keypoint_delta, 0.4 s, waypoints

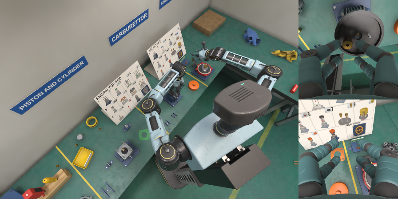R 354 892 828, -43 67 61, 82 0 57, 32, tips 19 -24 131, 19 24 131, -19 24 131, -19 -24 131. L 196 952 549, 7 99 -10, 81 0 59, 25, tips 19 21 131, 19 -21 131, -19 -21 131, -19 21 131. Base. Camera 1144, 0 90 44, 100 0 0

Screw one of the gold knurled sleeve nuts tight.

R500500500497500497504500503t500500500i500501500m500500500r500500500 L501500503471499548552499502t500500500i500499500m500500500r500500500 B500500500
